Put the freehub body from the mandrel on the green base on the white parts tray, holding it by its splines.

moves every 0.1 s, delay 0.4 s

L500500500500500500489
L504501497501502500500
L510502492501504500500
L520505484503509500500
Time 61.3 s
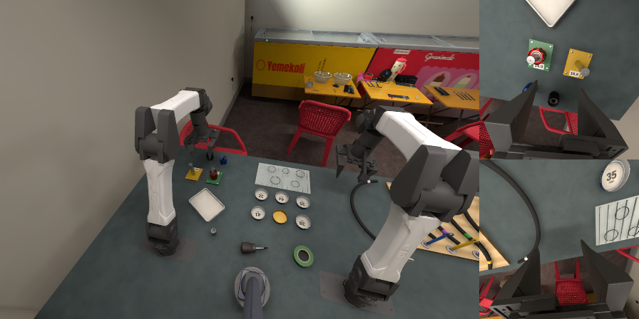C547 R606635349499600498402499522075 L462638382500600498403501523075

L530508477505513500500
L530517475506515500500
L522528481505515500500
L511534489503511501500
L505533495502506501500
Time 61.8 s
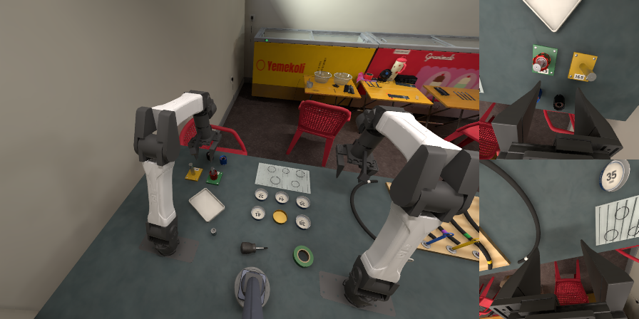C547 R606635349499600498402499522075 L467640379500600500405500530064

L502526498
L500519499
L500514499
hold
hold
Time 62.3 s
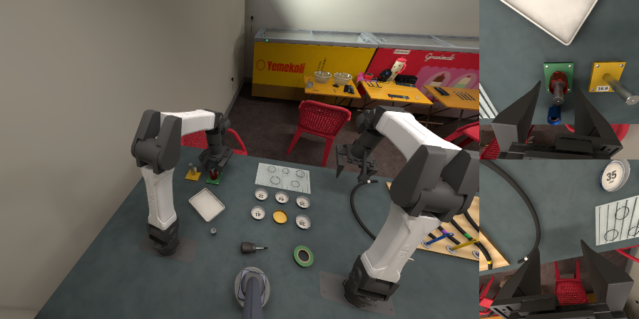C547 R606635349499600498402499522075 L475652372500600506411498546064

hold
L499502499499500501460
hold
hold
hold
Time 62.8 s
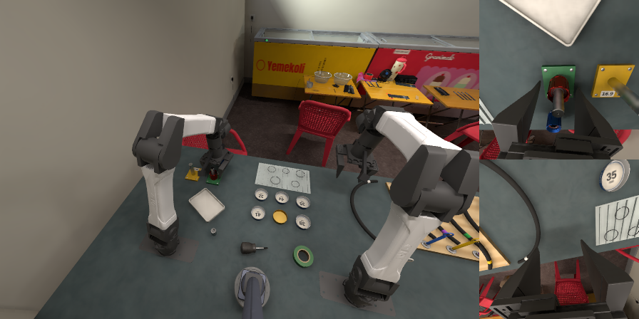C547 R606635349499600498402499522075 L475656372501600506411498546064

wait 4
L499494500
L499486500
L499476500
L500467500501501500500
L500460501
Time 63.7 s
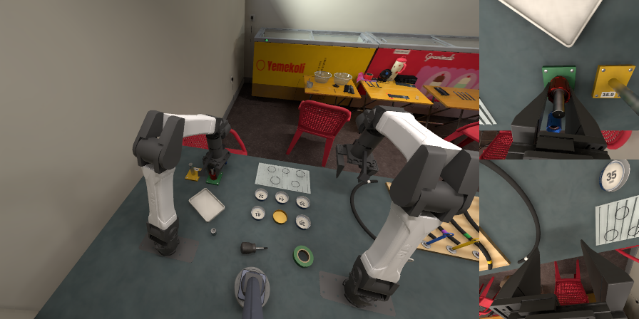C547 R606635349499600498402499522075 L475656372501600506411498546034

L500458501
L500461501
L499465499
L498473489501502500500
L497481474501504500500
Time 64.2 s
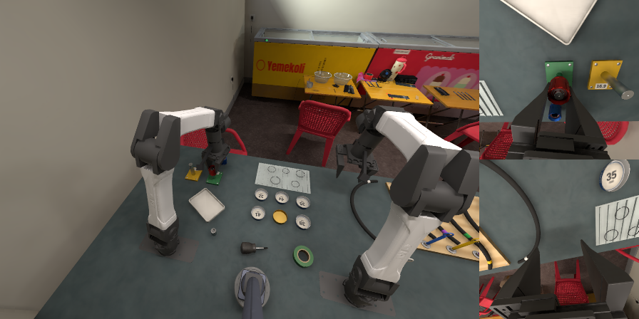C547 R606635349499600498402499522075 L475646372501600505411498546034

L495489460501505500500
L493497450500506501500
L491505447500507501500
L491512449500507501500
L492524458500506500500
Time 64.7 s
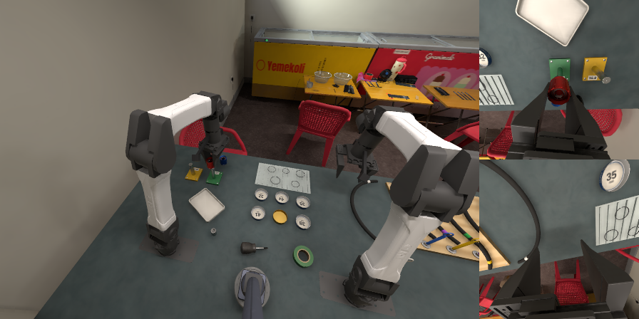C547 R606635349499600498402499522075 L475633368501600505412498548034

L494535468500506500500
L496541481500506500500
L498538491500505500500
L500528497
L500519499
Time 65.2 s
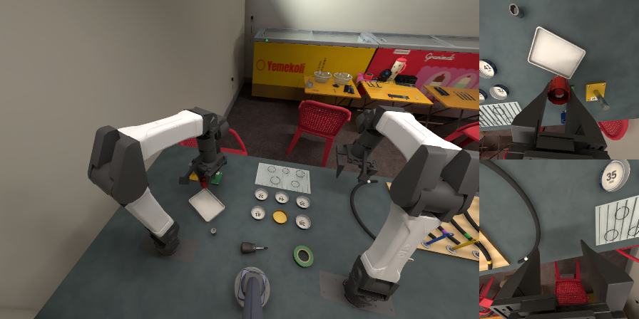C547 R606635349499600498402499522075 L471636345501600504418498557034

L500510499
hold
hold
hold
L500507499
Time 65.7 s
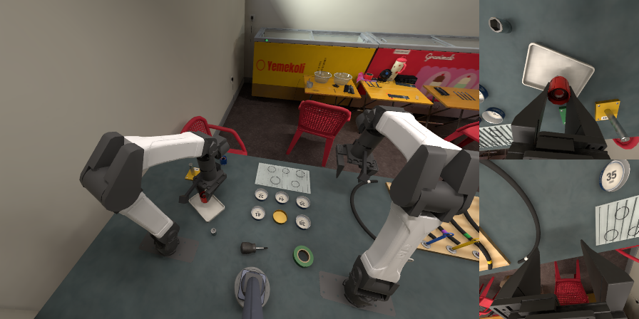C547 R606635349499600498402499522075 L470652340501600505421498561034

L500512499
L499514499
L499512499
L500510499
L500508499
L500505500
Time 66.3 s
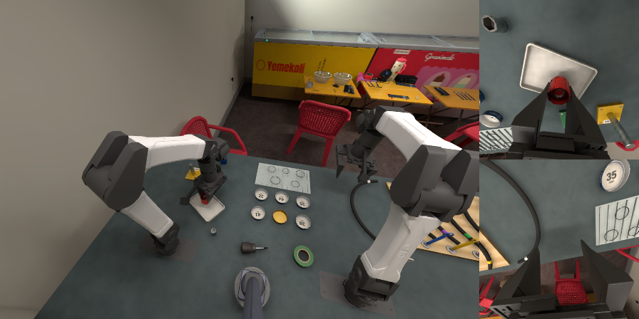C547 R606635349499600498402499522075 L470655340501600504421498561034

hold
hold
L500505499500501501522
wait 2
L500503500499500500500
L500498500
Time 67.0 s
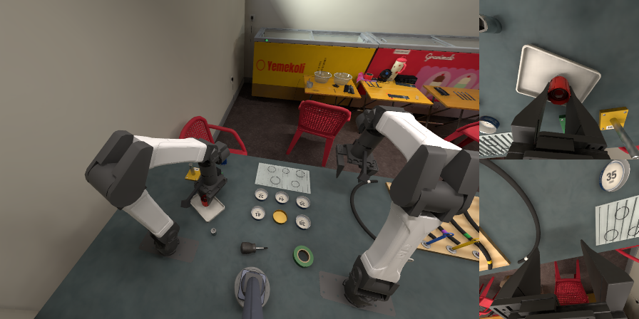C547 R606635349499600498402499522075 L470658340501600504421498561034

L500488500
L501473502
L502458504
L502455504
L501463501
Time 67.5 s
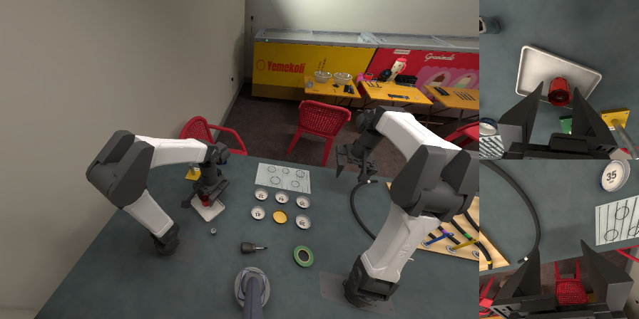C547 R606635349499600498402499522075 L470658340501600504421498561056

L499477499
L499488500
hold
hold
hold
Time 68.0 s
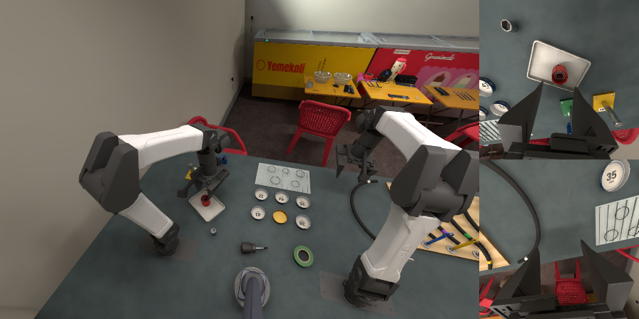C547 R606635349499600498402499522075 L471643341501600504421498562056

hold
hold
hold
hold
hold
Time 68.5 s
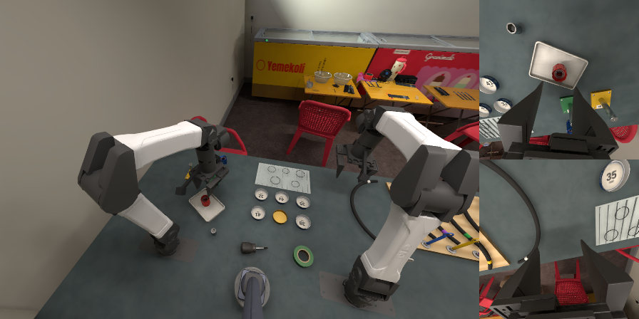C547 R606635349499600498402499522075 L470640340501600504421498562056

hold
hold
hold
hold
hold
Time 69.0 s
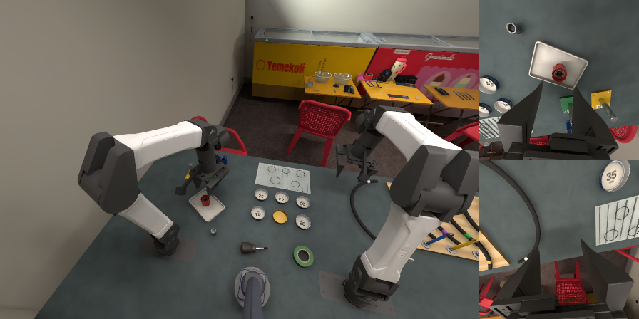C547 R606635349499600498402499522075 L470640340501600504421498562056

done
